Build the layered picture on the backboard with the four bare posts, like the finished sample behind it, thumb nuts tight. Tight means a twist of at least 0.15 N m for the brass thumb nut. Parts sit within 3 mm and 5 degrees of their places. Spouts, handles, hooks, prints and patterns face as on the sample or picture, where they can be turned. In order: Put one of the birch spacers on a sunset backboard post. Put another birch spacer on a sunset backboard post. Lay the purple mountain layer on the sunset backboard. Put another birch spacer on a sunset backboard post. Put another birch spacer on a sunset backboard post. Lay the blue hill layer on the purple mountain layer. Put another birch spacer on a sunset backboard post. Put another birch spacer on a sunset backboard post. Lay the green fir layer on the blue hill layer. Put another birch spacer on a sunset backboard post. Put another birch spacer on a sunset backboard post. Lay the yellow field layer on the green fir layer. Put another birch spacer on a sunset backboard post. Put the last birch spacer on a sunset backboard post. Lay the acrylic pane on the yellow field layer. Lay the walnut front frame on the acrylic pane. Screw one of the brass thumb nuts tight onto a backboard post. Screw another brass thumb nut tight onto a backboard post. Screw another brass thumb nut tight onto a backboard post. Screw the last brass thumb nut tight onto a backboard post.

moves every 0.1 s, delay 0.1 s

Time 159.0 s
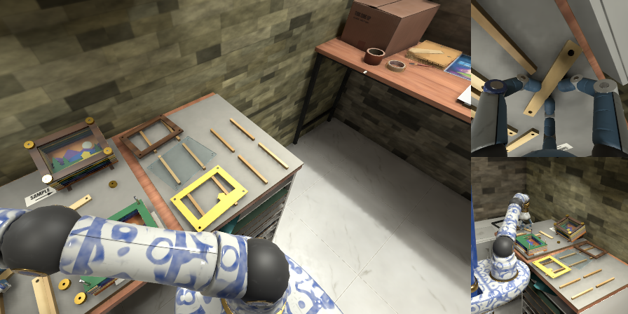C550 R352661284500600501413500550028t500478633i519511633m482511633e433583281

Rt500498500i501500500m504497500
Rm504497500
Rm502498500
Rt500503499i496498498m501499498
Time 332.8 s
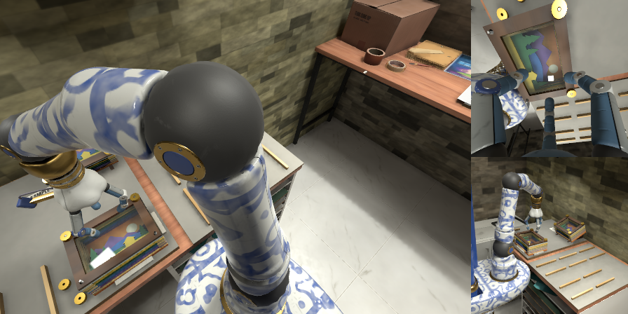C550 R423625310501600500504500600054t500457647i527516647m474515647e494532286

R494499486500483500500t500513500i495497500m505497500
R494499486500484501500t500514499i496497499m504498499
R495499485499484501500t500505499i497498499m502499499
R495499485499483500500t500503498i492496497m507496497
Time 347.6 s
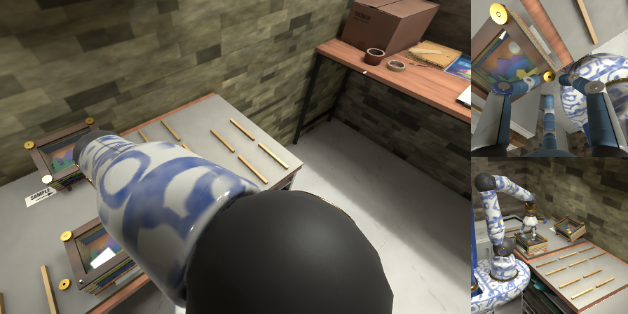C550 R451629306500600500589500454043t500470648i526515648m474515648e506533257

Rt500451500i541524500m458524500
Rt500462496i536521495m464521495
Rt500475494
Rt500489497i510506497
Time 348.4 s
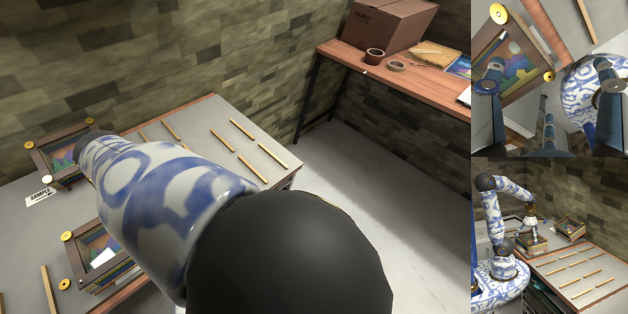C550 R451629306500600500589500454142t500417647i571541647m429541646e506533257

R500500500500492500500t500512500i490494500m510494500
R500499500500484500500t500511499i490495499m511494500
R500498500500475500500t500509500i491495500m510494500
R500499501500468500500t500507500i491495500m510494500
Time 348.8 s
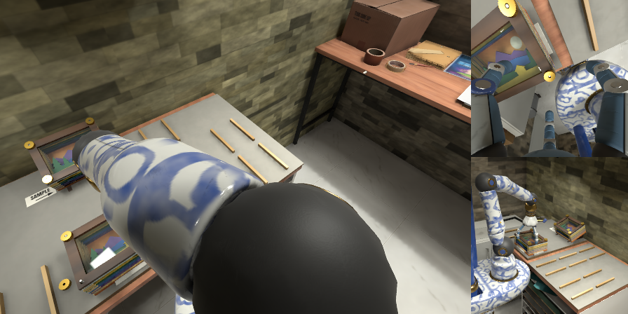C550 R451629306500600500597500477122t500430647i560535647m441534647e508533258

R500500501500465500500t500506500i490494500m510494500
R500499500500464500500t500506500i490494500m510494500
R501499500500464500500t500506500i490494500m510494500
R501500500500464500500t500507500i490494500m510494500
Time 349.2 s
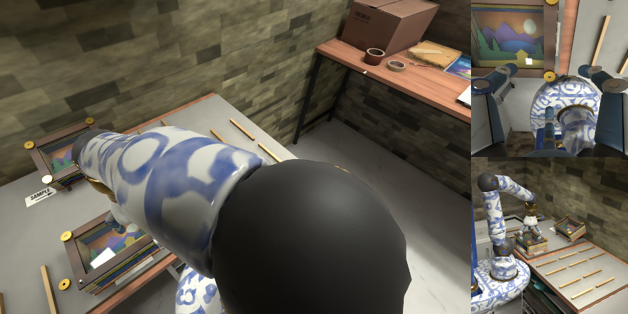C550 R451628306501600500595500532099t500438647i548528647m453527647e510532262

R500500500500465500500t500508500i490494500m510494499
R500500500500464500500t500509499i490494496m510494494
R500500500500464500500t500509500i490494492m511494491
R500500500500464500500t500509500i490494488m511494488
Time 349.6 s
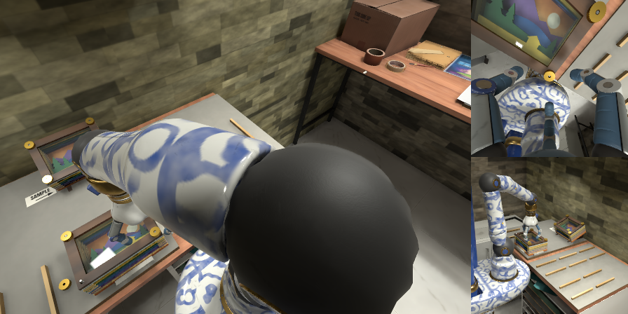C550 R451629306501600500564500576072t500448646i536520643m466519642e511531264

R500500500500463500500t500510498i490494489m510495491
R500500500500464500500t500512492i490495493m508495494
R500499500500464500500t500512489i497498497m502499498
R500499500500464500500t500512488i497498499m503498499
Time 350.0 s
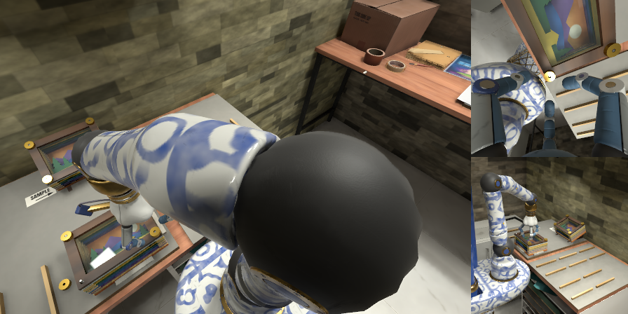C550 R451628306501600500513500599046t500462640i525514633m476514633e513531266

R500500500500464500500t500511493i498499500m502499500
R500500500500464500500i499500500m501500500
R500500500500464500500t500497504i496498499m503498499
R500500500500464500500t500494503i499499500m501500500
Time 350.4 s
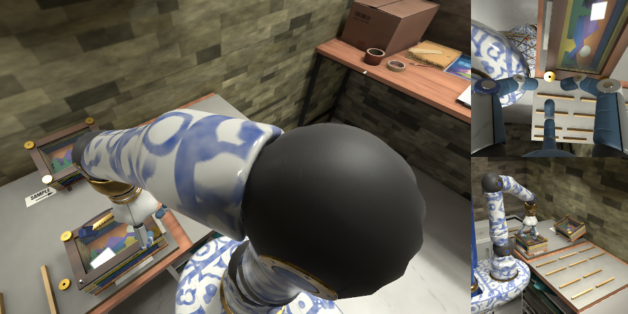C550 R451629306500600500459500591038t500472634i523514633m477513632e514531267

R500500500500464500500t500500499
R500500500500463500500
R500500501500464500500t500504497m499500500
R500500500500464500500t500503499
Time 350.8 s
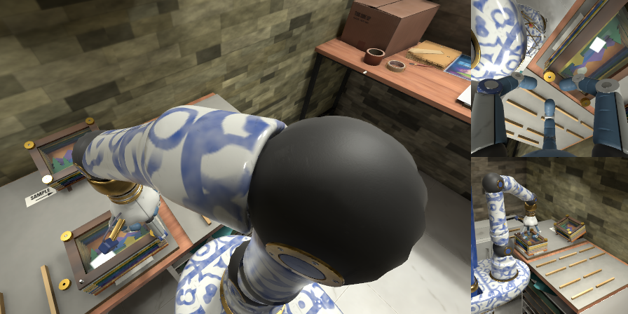C550 R451629306500600500417500556037t500471633i522513633m478513632e514531269

R500499500500464500500t500503499
R500499500500464500500
R500500500500463500500
R500500500500464500500
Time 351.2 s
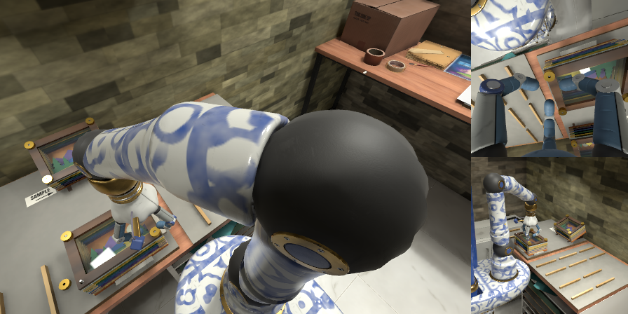C550 R451628306500600500400500502036t500474632i522513633m477513632e515531270

R500500500500464500500
R500500500500464500500
R500500500500464500500
R500501500500464500500
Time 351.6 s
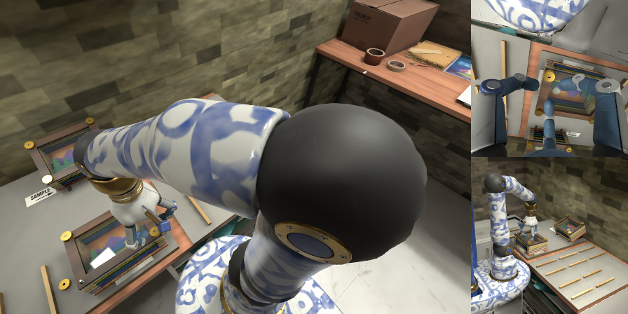C550 R451629306500600500414500449036t500474632i522513633m477513632e516531271

R500501500500464500500
R500501500500464500500
R500502500501464500500
R501502500501464500500
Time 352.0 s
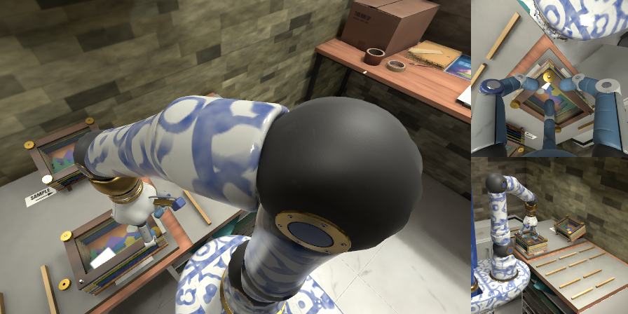C550 R451629306500600500454500411036t500474632i522513633m477513632e516530273

R501502500500463500500
R500502500500463500500
R500502500500464500500
R500503500500464500500
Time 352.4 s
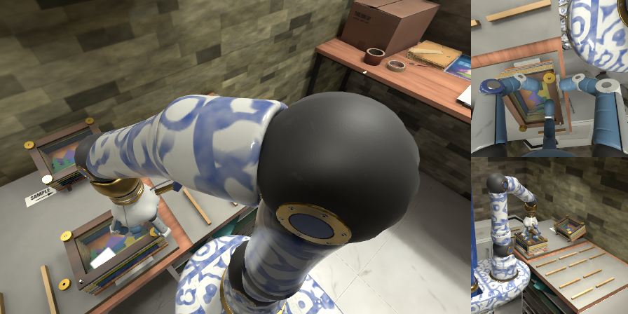C550 R451630306500600500509500400036t500474632i522513633m477513632e516530274

R500504500500464500500
R500505500500464500500
R500507500500466500500
R500507500500472500500
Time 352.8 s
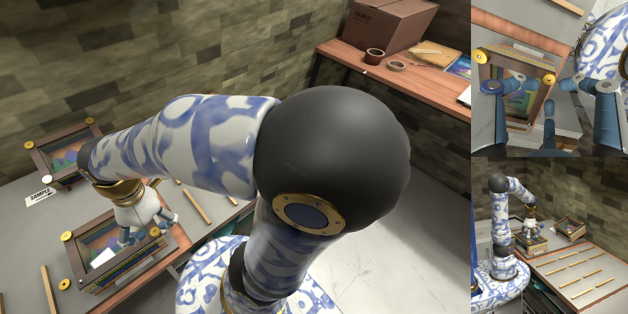C550 R451633306501600500559499419036t500474632i522513633m477513632e515530276

R500505501500480500500
R500503500500489500500
R500501500500496500500
hold
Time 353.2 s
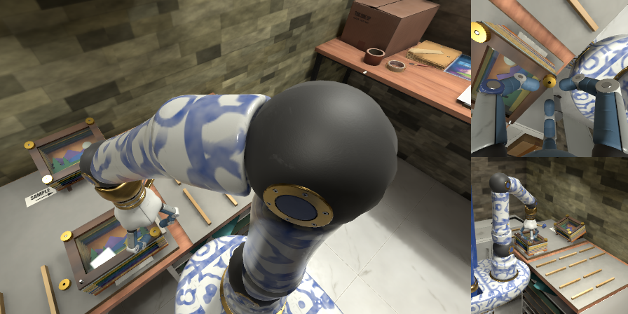C550 R451634306501600500574499433036t500474632i522513633m477513632e514530276

hold
R501503500
R501508500
R500512500501500501500
